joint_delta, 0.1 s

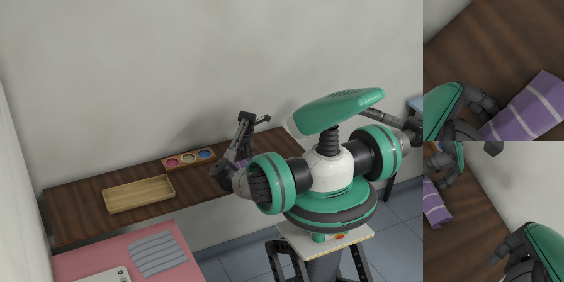R joints 56 72 -51 118 72 -59 12, 486 -229 139, 1 0 -100, 86 52 1, 18, tips 15 24 125, 15 70 126, 7 43 74, -10 40 66, -21 39 60. L joints 62 8 -54 67 44 -97 45, 523 9 32, -54 -2 -84, -84 -2 54, 39, tips 15 -18 125, 24 -73 126, 6 -72 125, -10 -42 57, -22 -41 51. Torso joints 266. Base. Camera -933 825 1403, 73 -32 -61, -39 -92 0

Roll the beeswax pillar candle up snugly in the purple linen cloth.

R500500500500500500500499t500500499i500500500m500500500r500500500l501500499 L498501498503497502502485t502478495i499509498m500508497r500500500l501500500 B500500500
